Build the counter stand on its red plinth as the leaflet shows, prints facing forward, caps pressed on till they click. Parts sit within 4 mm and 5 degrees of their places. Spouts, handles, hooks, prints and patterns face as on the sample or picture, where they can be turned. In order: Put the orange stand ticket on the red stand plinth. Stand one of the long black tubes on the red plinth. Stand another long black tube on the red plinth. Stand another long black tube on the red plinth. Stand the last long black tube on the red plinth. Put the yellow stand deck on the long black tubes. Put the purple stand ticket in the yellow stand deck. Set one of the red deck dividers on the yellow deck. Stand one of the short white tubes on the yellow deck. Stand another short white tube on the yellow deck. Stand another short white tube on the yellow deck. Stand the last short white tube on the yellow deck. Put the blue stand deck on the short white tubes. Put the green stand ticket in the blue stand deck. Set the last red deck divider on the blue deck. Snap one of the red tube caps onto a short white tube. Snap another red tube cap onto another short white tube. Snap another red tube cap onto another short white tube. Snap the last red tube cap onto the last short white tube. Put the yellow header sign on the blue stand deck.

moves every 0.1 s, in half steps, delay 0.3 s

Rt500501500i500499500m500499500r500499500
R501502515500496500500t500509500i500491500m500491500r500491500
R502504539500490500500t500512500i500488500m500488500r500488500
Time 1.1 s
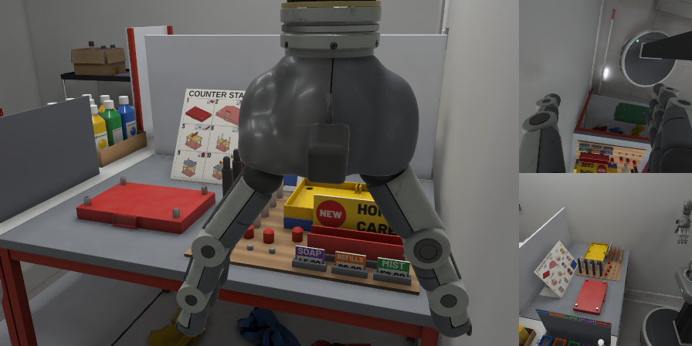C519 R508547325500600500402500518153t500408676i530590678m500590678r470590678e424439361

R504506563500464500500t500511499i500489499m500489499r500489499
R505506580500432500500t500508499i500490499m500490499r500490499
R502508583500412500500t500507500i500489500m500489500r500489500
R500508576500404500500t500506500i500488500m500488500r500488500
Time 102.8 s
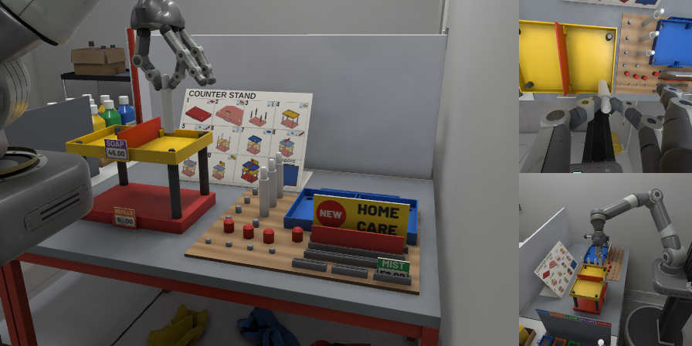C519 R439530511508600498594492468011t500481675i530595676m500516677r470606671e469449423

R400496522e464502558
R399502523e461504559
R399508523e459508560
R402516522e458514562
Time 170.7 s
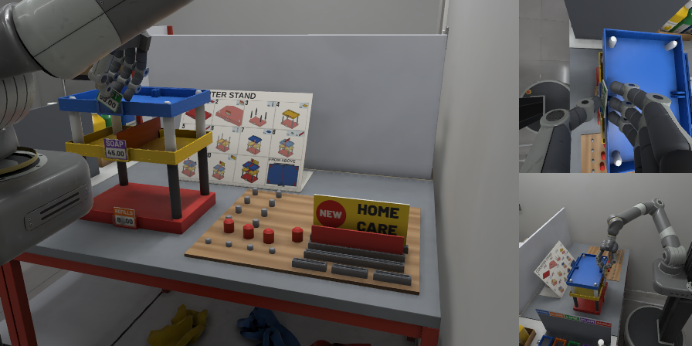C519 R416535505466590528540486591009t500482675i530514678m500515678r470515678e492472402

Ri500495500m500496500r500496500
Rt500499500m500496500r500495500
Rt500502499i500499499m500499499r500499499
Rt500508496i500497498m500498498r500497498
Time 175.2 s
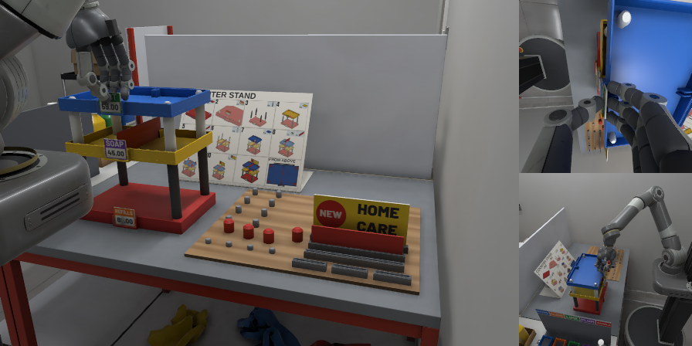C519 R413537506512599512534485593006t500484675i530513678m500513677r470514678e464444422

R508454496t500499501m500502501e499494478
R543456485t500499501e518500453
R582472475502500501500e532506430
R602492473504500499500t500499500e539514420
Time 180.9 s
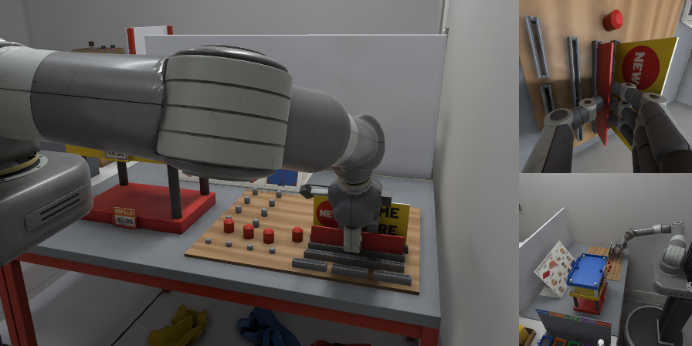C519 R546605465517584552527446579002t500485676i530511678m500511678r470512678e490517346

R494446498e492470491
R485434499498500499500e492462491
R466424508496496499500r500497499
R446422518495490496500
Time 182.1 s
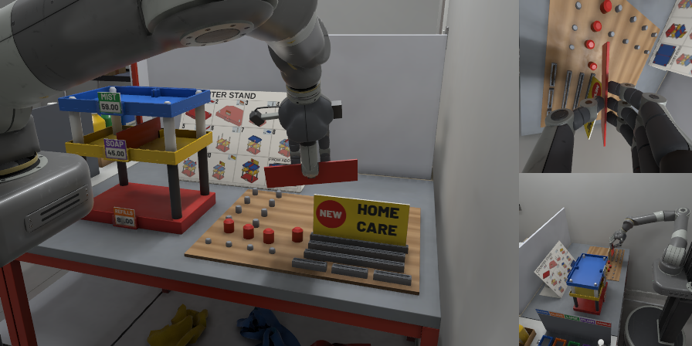C519 R518567475512589543499457590000t500487675i530510677m500510678r470511677e486486351

R427436541487468496500e498452550
R427436541487468496500e497454554
R425438540489468496500e494458555
R426438539488468498500e494460555
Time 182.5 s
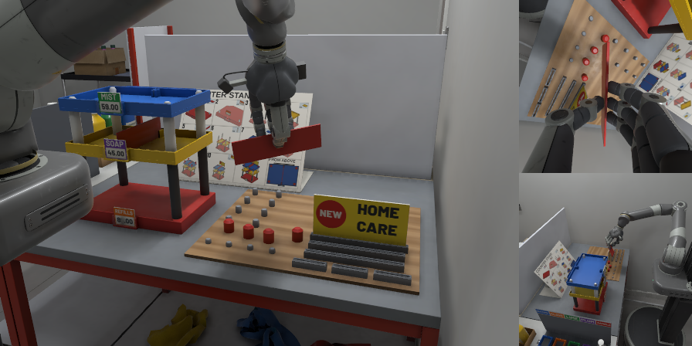C519 R501553484507593535475467591000t500487675i530510677m500510678r470511677e486474362

R428438539488468498500e493462559
R427438541490468499500e492464561
R425440542490468499500e491466565
R425442542490468499500e488468568
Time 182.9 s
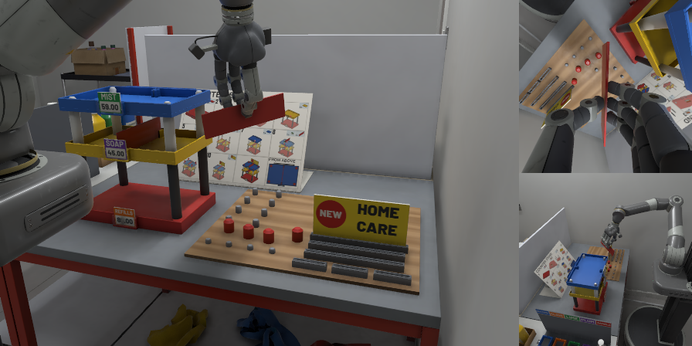C519 R485539492502596528452477584000t500487675i530510677m500510678r470511677e484464375

R422450544491468501500e487474571
R421456547491466501500e487478578
R418464551491466501500e485482583
R414474556491468501500e484488587
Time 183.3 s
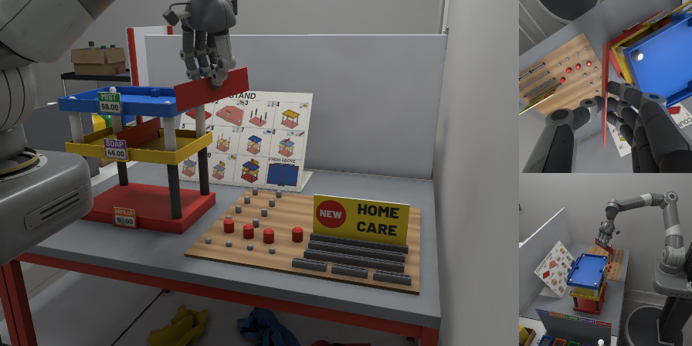C519 R467526502496598520432483571000t500487675i530510677m500510678r470511677e482457390

R414484556493468502500e482494591
R414488556493468502500e480498590
R416492556494470504500
R413498558496474505500
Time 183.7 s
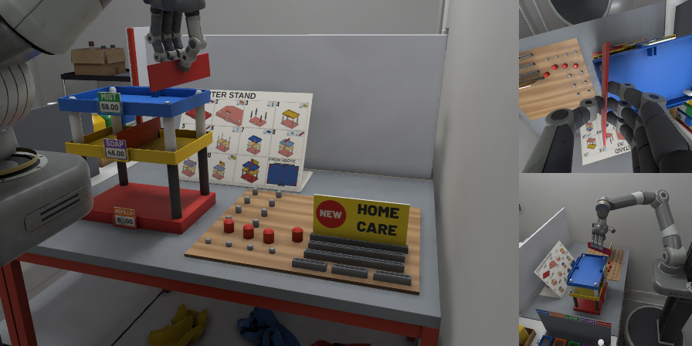C519 R448520513492599511416487552000t500487675i530510677m500510678r470511677e478454410

R416510556497480503500
R423520552499488502500e477516577
R448530537500494500500e491522552
R477534518502498501500
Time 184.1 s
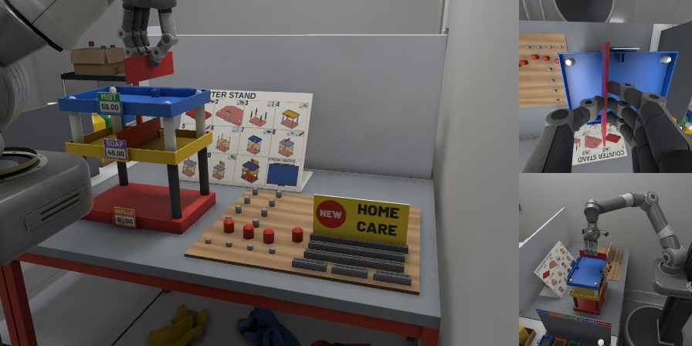C519 R429520526487599505407487535000t500487675i530510677m500510678r470511677e471455430

R494520504
hold
R500500500
hold
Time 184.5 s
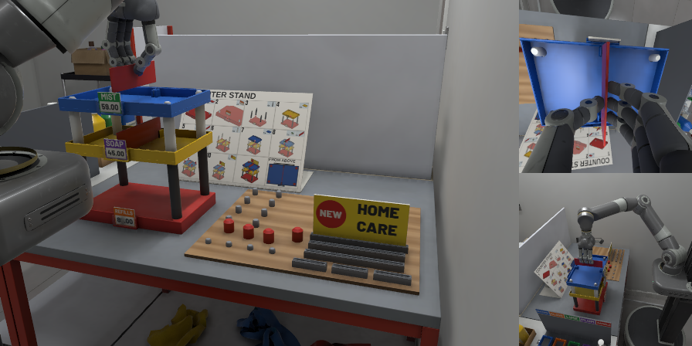C519 R422526531487599504406486532000t500487675i530510677m500510678r470511677e470458438

hold
hold
hold
R501512498503504499500
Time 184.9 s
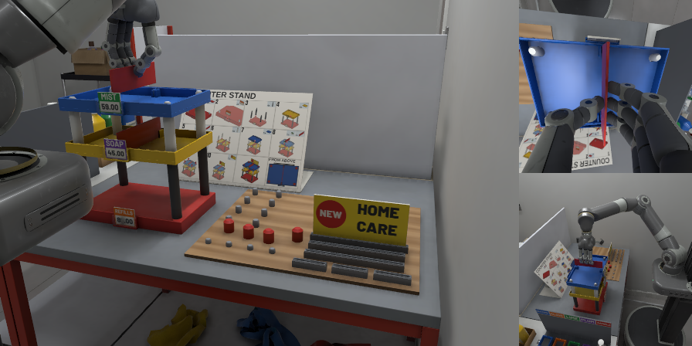C519 R422526531487599505406486532000t500487675i530510677m500510678r470511677e470459438

R501524498503506497500
R501528498
R500530500
R500528500
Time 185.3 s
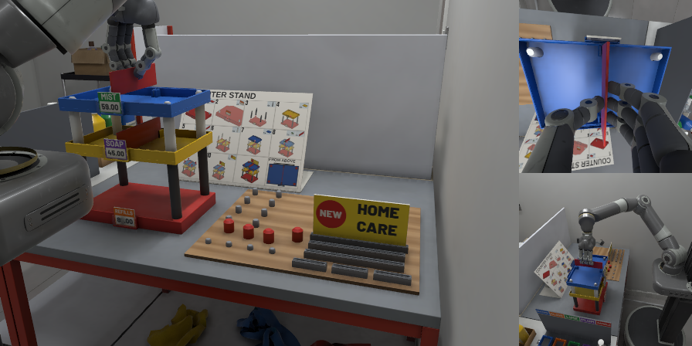C519 R422529531488599506407487535000t500487675i530510677m500510678r470511677e471459437

R501524498502500501500
R501514498
R500504500t500507497m500496499r500496498
hold
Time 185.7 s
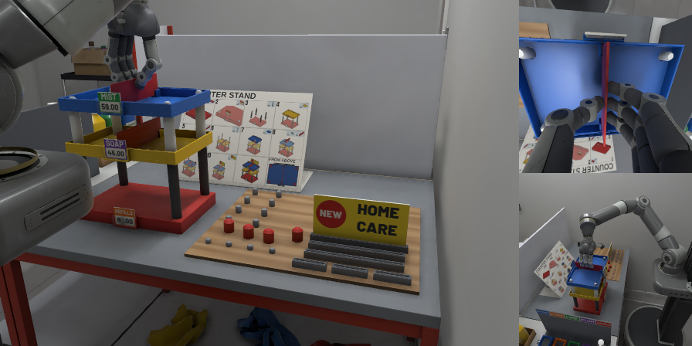C519 R422535531488599507407487535000t500487675i530509677m500510678r470511677e473461437

hold
R500506500t500505498i500498500m500497499r500497499
R502506501498500499500t500502500i500499500m500499500r500499500
R502494501t500499500i500501500m500501500r500501500
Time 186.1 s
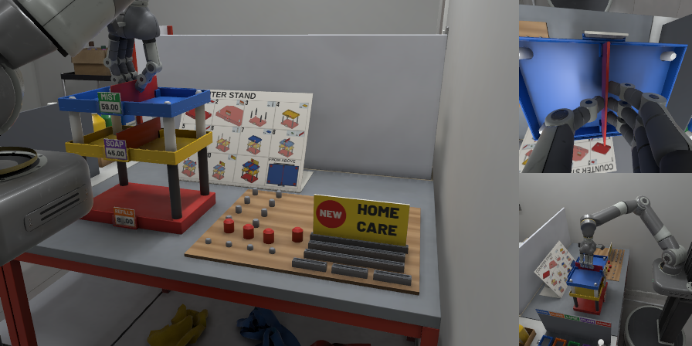C519 R422535531488599507407486535000t500487675i530509677m500510678r470511677e473461437

R499480502t500497500i500502500m500502500r500502500e499496497
R500472500t500497500i500503500m500503500r500503500
R501474498
R498484499i500502500m500504500
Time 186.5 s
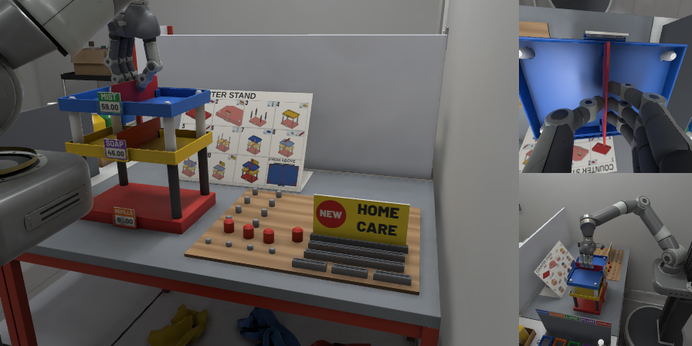C519 R422533531488599507407487535003t500486675i530511677m500512678r470512677e472461437

Rt500498500i500502500r500501500
Ri500502500r500501500
hold
R503498499t500495501i500505501m500504500r500505501
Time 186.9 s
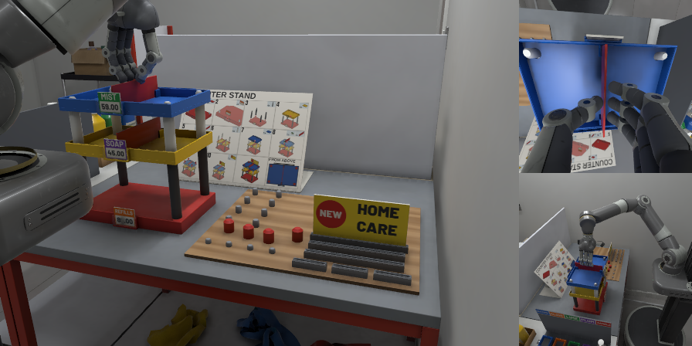C519 R422530531488599506407487535009t500483675i530514677m500515678r470515678e471459437

R518490491t500487501i500513501m500512500r500513501
R538482481t500488500r500512500
R563488468500496500500e522498453
R581500460501492498500e532504443
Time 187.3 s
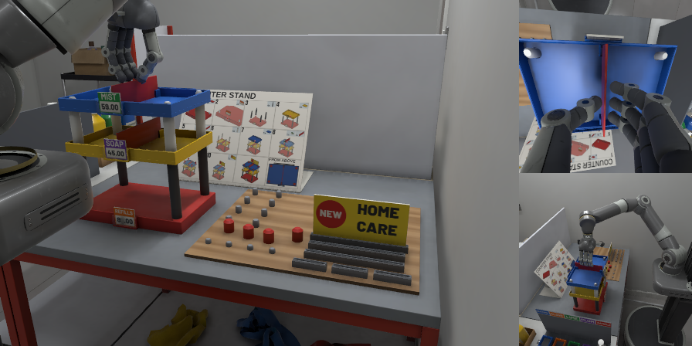C519 R423529531489599506407487535019t500478676i530520678m500520678r470520678e472459436

R589508456499488497500r500501500e530504441
R589512454499484497500e525504443
R589516456499484497500e525506445
R587518455499484497500e521508450
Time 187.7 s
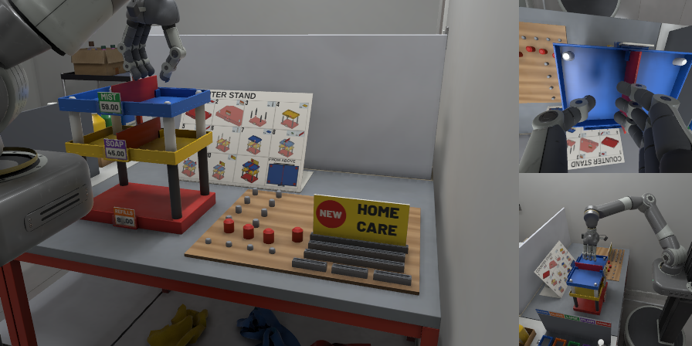C519 R437528523489599507406487531034t500470676i530527679m500528678r470528678e476458427

R587526455499484497500e520510452
R582534456497484497500e519514456
R575548460497486497500
R565562465499486497500
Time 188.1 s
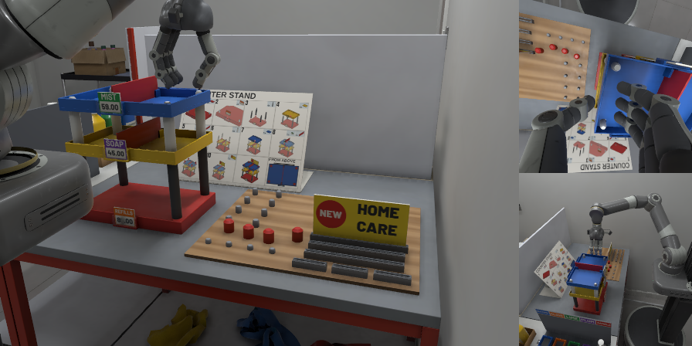C519 R460532512490599505402489517035t500470676i530528679m500528678r470528678e483461411

R548576470499484497500
R534588473499484497500e526538485
R520594479499484497500e528546492
R512598483499484497500e523542499
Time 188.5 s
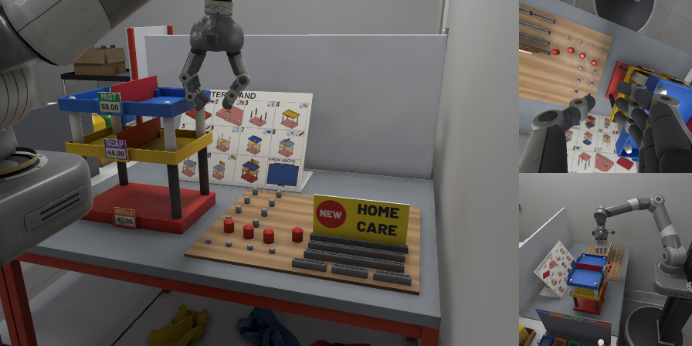C519 R474546504491600502401491505035t500470676i530528679m500528678r470528678e488466404

R507598485499486497500e522542505
R503598486499486497500e521544507
R503600486498484499500e520546509
R500598487500486500500e518548510
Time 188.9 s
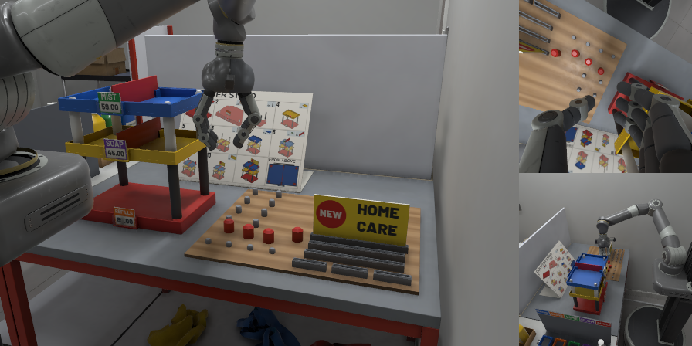C519 R477568499492600500401492493035t500470676i530528679m500528678r470528678e493476404

R499596489501490498500e518550510
R501592490501492498500e516548509
R500574494e511540510
R499550497e506526506
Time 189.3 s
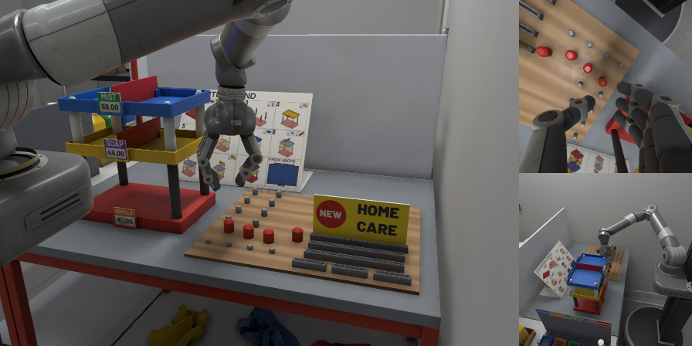C519 R478590497492600498402492483035t500470676i530528679m500528678r470528678e498487406

R500522500e503514503
R501506498
hold
hold
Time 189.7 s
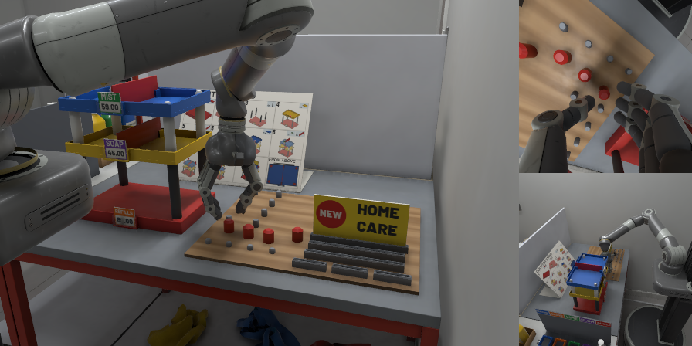C519 R478602496493600498402492481035t500470676i530528679m500528678r470528678e499494408

hold
R500514500
R500530500500498500500
R499536502
R500532500500500500500
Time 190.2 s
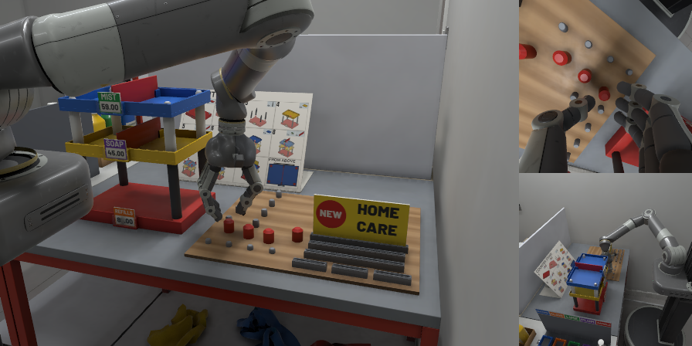C519 R478602496493600499402493481035t500470676i530528679m500528678r470528678e500494408

R498518499
hold
R500500500
hold
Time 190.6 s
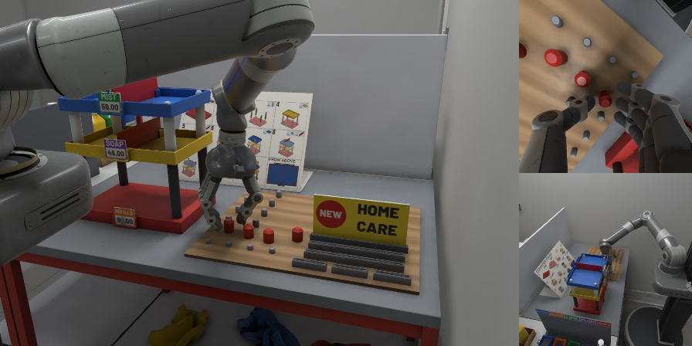C519 R478610496492600498402492480035t500470676i530528679m500528678r470528678e500498410

Rt500504500i500495499m500495499r500496500
Ri500494499m500494499
Rt500505500i500494500m500495500r500495500
Rt500504500i500496500m500496500r500495500
Rt500501500i500501500m500501500r500499500
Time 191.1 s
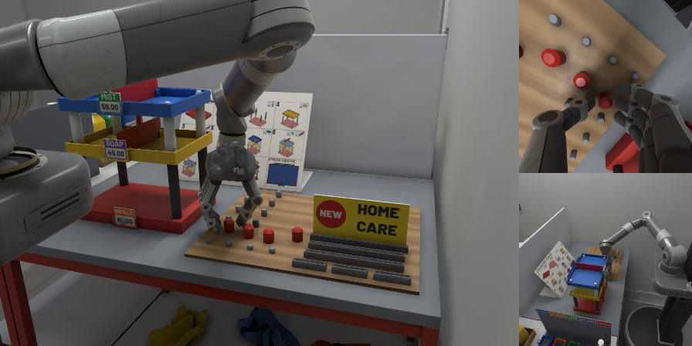C519 R478610496493600498402492480031t500471676i530525678m500526678r470526678e500498410

Rt500504499i500498499m500498499r500499499
Rt500509498i500495499m500495499r500496499
Rt500514495i500492498m500492498r500493498
R500496500m500492498
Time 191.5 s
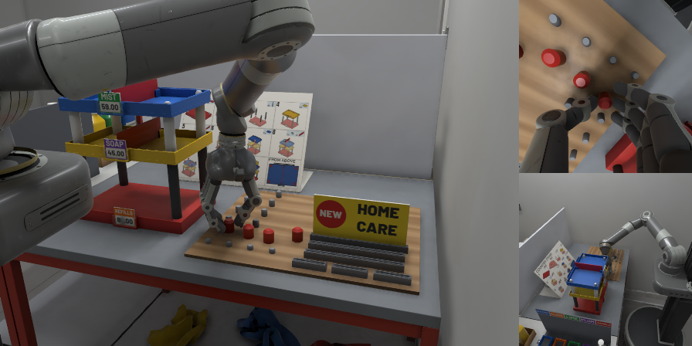C519 R478610496493600498402492481024t500475676i530522678m500523678r470522678e500498410

R500482500i500495499m500489497r500495499e500496494
R500464500t500507498i500498500r500498500
R498444499500502500500t500506498
R496430499500504500500t500505499i500501500m500490497r500501500
